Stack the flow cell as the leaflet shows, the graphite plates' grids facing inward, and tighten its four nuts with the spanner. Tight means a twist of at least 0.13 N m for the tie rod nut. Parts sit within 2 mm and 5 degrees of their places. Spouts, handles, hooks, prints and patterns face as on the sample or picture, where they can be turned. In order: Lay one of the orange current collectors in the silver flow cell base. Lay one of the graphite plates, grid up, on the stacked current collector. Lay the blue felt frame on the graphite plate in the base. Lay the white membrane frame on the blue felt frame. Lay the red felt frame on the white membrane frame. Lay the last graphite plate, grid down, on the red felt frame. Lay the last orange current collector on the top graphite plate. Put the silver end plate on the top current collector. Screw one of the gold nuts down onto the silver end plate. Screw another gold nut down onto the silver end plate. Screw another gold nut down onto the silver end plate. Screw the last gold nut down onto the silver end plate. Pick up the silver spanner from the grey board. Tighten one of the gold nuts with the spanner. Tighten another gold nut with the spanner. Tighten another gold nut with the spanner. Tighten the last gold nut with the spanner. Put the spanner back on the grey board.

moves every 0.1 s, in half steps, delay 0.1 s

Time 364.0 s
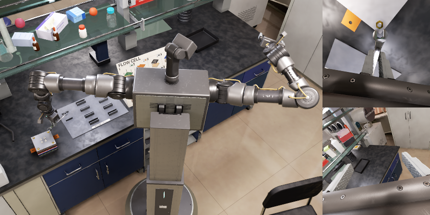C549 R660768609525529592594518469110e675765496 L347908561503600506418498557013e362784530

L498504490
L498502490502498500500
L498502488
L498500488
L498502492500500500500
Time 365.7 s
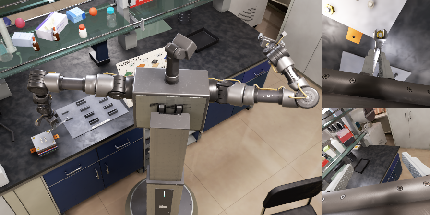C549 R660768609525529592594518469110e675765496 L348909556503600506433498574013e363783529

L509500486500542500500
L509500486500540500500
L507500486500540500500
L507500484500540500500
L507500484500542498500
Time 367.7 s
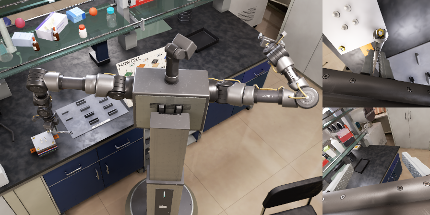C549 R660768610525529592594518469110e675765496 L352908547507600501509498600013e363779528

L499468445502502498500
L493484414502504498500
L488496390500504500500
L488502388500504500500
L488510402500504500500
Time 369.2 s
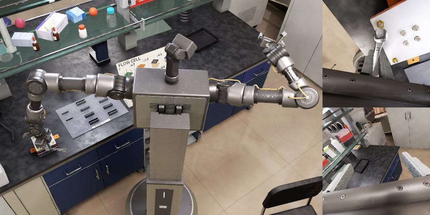C549 R660768609525529592594518469110e675765496 L348909516507600501513498599013e363779525

L496500501500504500500
L494502499500506500500
L489502498
L489500498
L487500498
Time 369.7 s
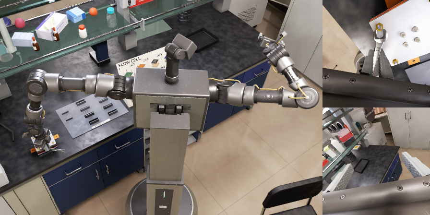C549 R660768609525529592594518469110e675765496 L347909516508600501515498599013e363780526

L485500499
hold
L488500500
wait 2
L496500503
L505498503501502504500
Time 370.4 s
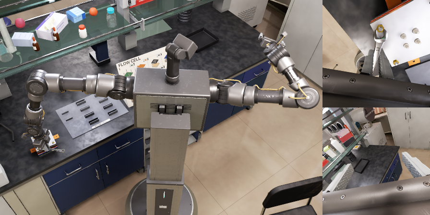C549 R661769609525529592594518469110e675765496 L346909516508600501515498599013e363781526

L508498498500510502500
L507498493500518500500
L503498485500528500500
L502496481500534500500
L500496480500536500500
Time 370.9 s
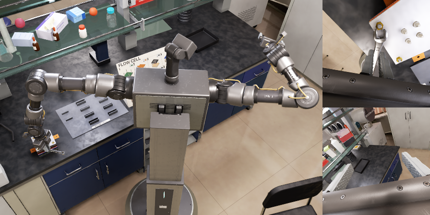C549 R660768609525529592594518469110e675765496 L347909514507600500529498596013e363780526

L500498480500536500500
L498500482500534500500
L499500484500530500500
L496500491500520500500
L495500495500512500500
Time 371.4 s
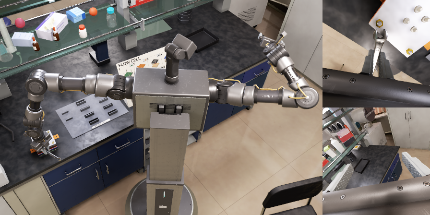C549 R660768609525529592594518469110e675765496 L347908510507600498554498584013e363780527

L494500501
L496500501
hold
hold
hold
L496500501500498500500
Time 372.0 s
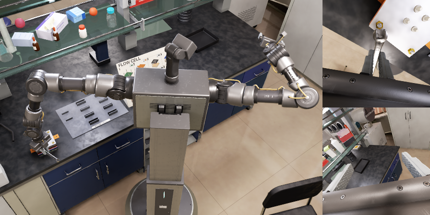C549 R660768609525529592594518469110e675765496 L346909510507600498557498582013e363781527

L490502502
L487502505500498500500
L487500505
L491500504
hold
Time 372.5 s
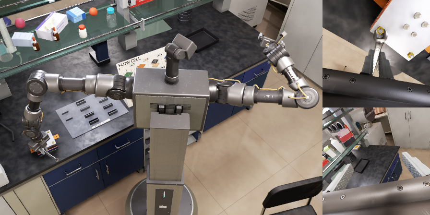C549 R660768609525529592594518469110e675765496 L343909511507600498556498583013e363782527

L500500500
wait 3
L496498501
L492498502
L492498500500508500500
L493500495500518500500
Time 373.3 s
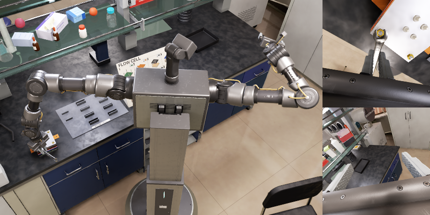C549 R660768609525529592594518469110e675765496 L343909511507600498556498583013e363782527

L492500491500530500500
L492500489500536500500
L490500490500538500500
L490500490500538500500
L488500490500538500500
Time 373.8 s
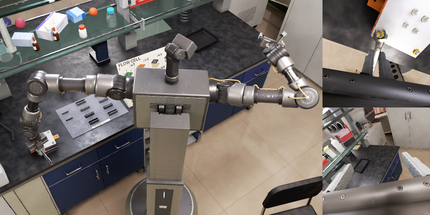C549 R660768609525529592594518469110e675765496 L341909509506600496574498568013e363783527

L488500490500540500500
L488500492500540500500
L486500493500540500500
L487500495500540500500
L487500495500540500500
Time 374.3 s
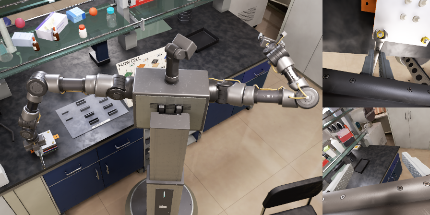C549 R660768609525529592594518469110e675765496 L338909507505600494591498541013e363784528

L487500495502540500500
L485500497502540500500
L489500498500532500500
L492500500500522500500
L496500499500512500500
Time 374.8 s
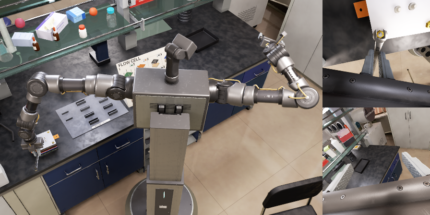C549 R660768609525529592594518469110e675765496 L334909506503600493599498511013e362785528

L498500500
hold
hold
L502500502502494500500
L506500501502488500500
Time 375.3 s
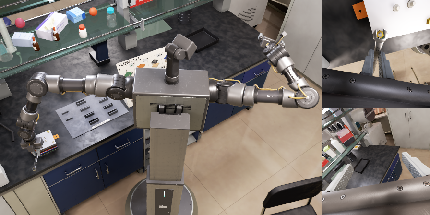C549 R660768609525529592594518469110e675765496 L334909505502600493600498507013e362786528

L508492498500486500500
L505484497500490500500
L505470497500492500500e502466491
L506464499500490500500
L510472508500478500500
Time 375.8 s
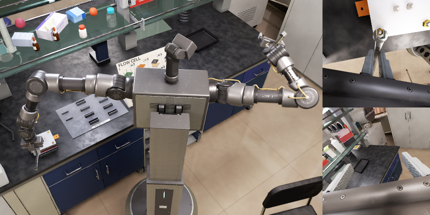C549 R660768609525529592594518469110e675765496 L335905505503600494599498516013e363783528

L514486518498468502500
L515496525498460502500
L516498527500458502500
L515498525500458502500
L515496525501458504500
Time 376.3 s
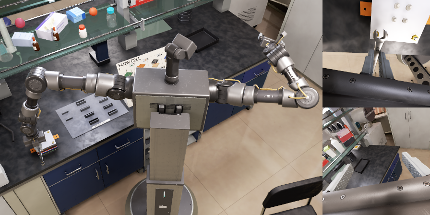C549 R660768609525529592594518469110e675765496 L338903510503600495590500543013e363776527

L515496525501458504500
L517498525501458504500
L518500527500458502500
L515500525500458502500
L515500525500458502500
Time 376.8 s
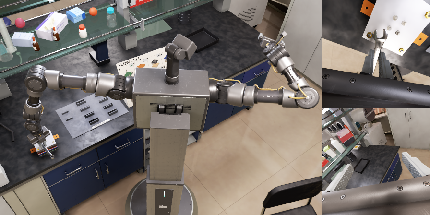C549 R660768609525529592594518469110e675765496 L342902516502600496569502572013e364773526

L515500525500458502500
L515500525502458502500
L516500527502458502500
L515500525502458502500
L517500525500458502500
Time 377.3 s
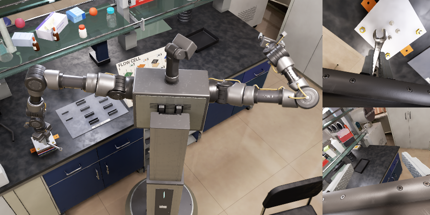C549 R660768609525529592594518469110e675765496 L346902523501600498540501592013e364772525

L516500527500458502500
L516500527500458502500
L515498525502458502500
L515498525502458502500
L515500525502458500500
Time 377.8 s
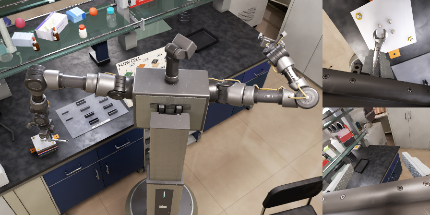C549 R660768609525529592594518469110e675765496 L350902529500600499505501600013e364771524

L515500525502458500500
L518500527502458500500
L515500525502458502500
L515500525500458500500
L517500525502458500500
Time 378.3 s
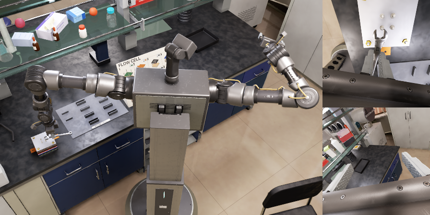C549 R660768609525529592594518469110e675765496 L353903535499600501469499595013e364771523

L516500527502458500500
L515500525502458502500e499508494
L517502525502458500500e499508494
L516502527502458500500e499508494
L515504525502458500500
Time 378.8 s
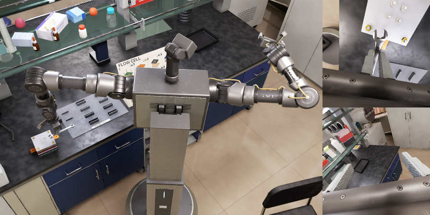C549 R660768609525529592594518469110e675765496 L357903541499600502438498578013e364773523

L516504527502458500500
L517506525502458500500
L517506525502458500500
L515508525504458499500
L515508525504458499500
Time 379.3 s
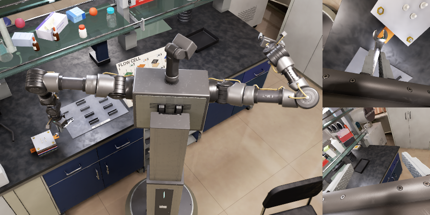C549 R660768609525529592594518469110e675765496 L361904548498600503415497552013e363776523

L515510525502458500500
L518508527502458500500
L516508527504458499500
L515508525504458499500
L515510525504458499500
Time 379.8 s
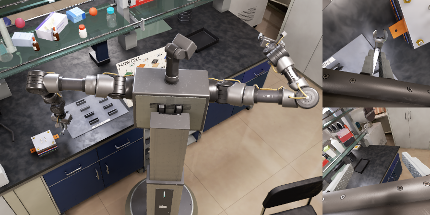C549 R660768609525529592594518469110e675765496 L365906554497600505402496518013e363779525

L517510525504458499500
L515508525504458497500
L515508525504458497500
L516510527504458497500
L515510525502458500500
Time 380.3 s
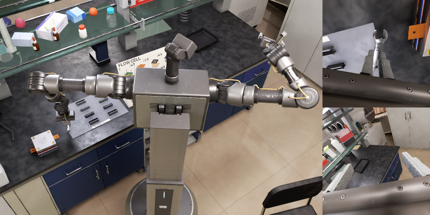C549 R660768609525529592594518469110e675765496 L369909560496600506402497483013e363783528

L515510525502458500500
L515510525504460499500
L515520525504460497500
L515532524504464497500
L509542516502476498500
